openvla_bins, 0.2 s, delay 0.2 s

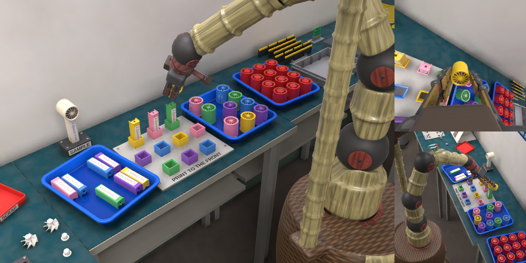R -71 -143 1408, -17 24 96, 41 -86 29, 47. Base. Camera 1660, -1 -82 -58

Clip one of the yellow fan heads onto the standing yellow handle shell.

106 137 107 138 103 173 72 128 128 128
